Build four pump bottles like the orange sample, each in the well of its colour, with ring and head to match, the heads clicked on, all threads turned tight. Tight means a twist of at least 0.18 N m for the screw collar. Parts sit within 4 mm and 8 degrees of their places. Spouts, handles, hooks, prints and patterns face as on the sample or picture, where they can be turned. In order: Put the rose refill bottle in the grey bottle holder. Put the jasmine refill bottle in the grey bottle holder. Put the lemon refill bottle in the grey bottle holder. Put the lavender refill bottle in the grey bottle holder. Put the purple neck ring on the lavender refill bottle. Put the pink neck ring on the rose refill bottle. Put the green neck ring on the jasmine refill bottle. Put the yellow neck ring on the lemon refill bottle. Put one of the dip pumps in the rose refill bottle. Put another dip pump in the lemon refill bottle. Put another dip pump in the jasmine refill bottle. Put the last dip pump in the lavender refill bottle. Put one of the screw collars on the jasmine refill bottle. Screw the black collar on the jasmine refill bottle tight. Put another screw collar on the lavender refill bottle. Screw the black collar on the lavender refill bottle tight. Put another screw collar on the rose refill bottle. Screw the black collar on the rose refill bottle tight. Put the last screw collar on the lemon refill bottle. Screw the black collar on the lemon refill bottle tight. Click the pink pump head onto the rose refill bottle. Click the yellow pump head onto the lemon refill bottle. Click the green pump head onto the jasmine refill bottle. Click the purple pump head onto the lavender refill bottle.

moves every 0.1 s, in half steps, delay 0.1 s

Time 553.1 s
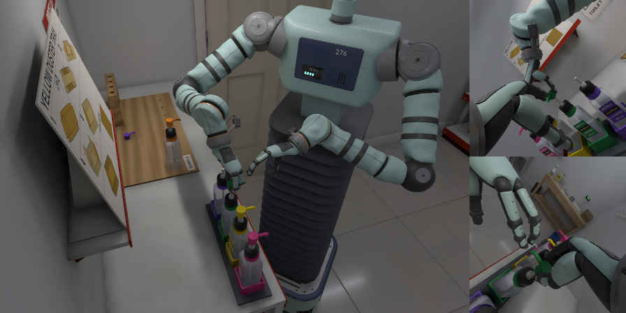C541 R502666410498600498548499412015t513523604i517552605m504550605e465643496 L521666423454584471574554540081t513510603i518415605m504411605e627659416

R503504503 L464500481e468484488
L477498486e478490493
L482502489e485494498
L486508493e489496499
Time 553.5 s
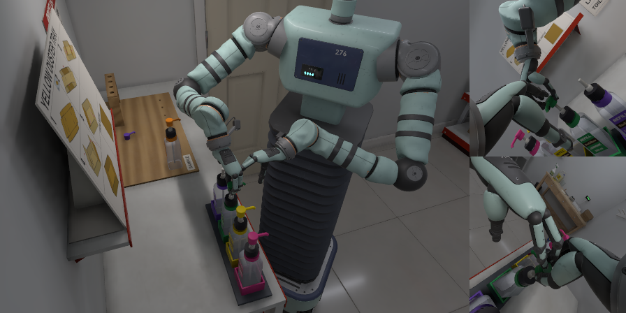C541 R502667411498600498548499412015t513523604i517552605m503550605e466644496 L513667418454584471574555540081t513510603i518415605m504411605e619657414

R501502502 L493512498e496500501
R501508502 L500516500e501504504
R501510502 L504518502i500496499e504504505
R503510500 L504518502i500497499e504504505
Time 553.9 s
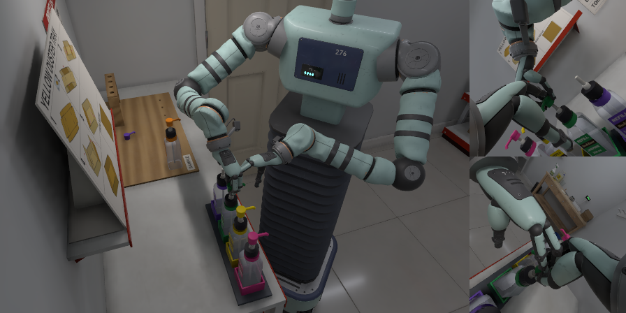C541 R502668411498600498548499412015t513523604i517552605m503550605e466644497 L511670418453583471574555539081t513510603i518413605m504410605e618657414

R503510500 L503520500i500498499e503506503
R501512502500500500500 L502524499e501506504
R500508500 L502524499m500503501e501506504
R501504502 L502524499i500502501m500505501e501504504
